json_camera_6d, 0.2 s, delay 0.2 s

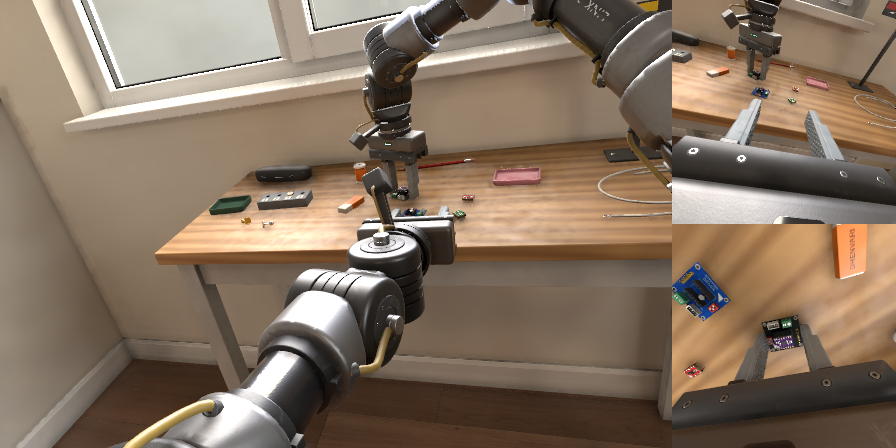R 137 -68 940, 20 88 43, -69 -19 70, 41. L 117 -10 646, 32 -31 89, 94 -4 -35, 56. Camera 386, -20 -88 -43
{"right": {"position": [0.137, -0.068, 0.940], "rotation": [-0.697, 0.436, -0.570, -0.689, -0.185, 0.701], "gripper": 0.041}, "left": {"position": [0.117, -0.010, 0.646], "rotation": [-0.145, -0.949, -0.281, 0.935, -0.039, -0.351], "gripper": 0.056}}

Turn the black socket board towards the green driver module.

{"right": {"position": [0.133, -0.087, 0.930], "rotation": [-0.696, 0.436, -0.570, -0.689, -0.186, 0.700], "gripper": 0.031}, "left": {"position": [0.117, -0.010, 0.645], "rotation": [-0.145, -0.949, -0.281, 0.935, -0.038, -0.351], "gripper": 0.056}}
